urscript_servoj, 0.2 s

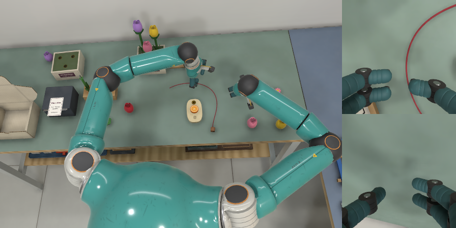R joints 96 71 -57 113 64 -79 -54, 602 -191 815, 48 5 -87, -45 87 -20, 34, tips 0 -26 146, 12 25 147, -12 25 147. L joints 114 38 -68 79 -103 83 -122, 626 -3 806, 24 -11 -97, -96 11 -25, 19, tips 0 20 129, 12 -16 130, -12 -16 130. Torso joints 322. Base. Camera -85 -172 1908, 42 19 -89, 26 -96 -9
servoj([1.6803, 1.2351, -0.9975, 1.9734, 1.1094, -1.3726, -0.9463]) # right
rq_move(186) # right
set_thumb([0.000, -0.026, 0.146]) # right
set_index([0.012, 0.025, 0.147]) # right
set_middle([-0.012, 0.025, 0.147]) # right
servoj([1.9968, 0.6666, -1.1938, 1.3732, -1.7974, 1.4489, -2.1281]) # left
rq_move(217) # left
set_thumb([0.000, 0.020, 0.129]) # left
set_index([0.012, -0.016, 0.130]) # left
set_middle([-0.012, -0.016, 0.130]) # left
set_torso([0.322])
set_base([0.000, 0.000, 0.0000])

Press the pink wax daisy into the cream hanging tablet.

servoj([1.7096, 1.2364, -1.0087, 1.7438, 1.2758, -1.4286, -1.1905]) # right
servoj([2.0392, 0.5386, -1.2105, 1.1343, -1.7059, 1.5376, -2.2811]) # left
rq_move(218) # left
set_thumb([0.000, 0.019, 0.130]) # left
set_index([0.012, -0.017, 0.130]) # left
set_middle([-0.012, -0.017, 0.130]) # left
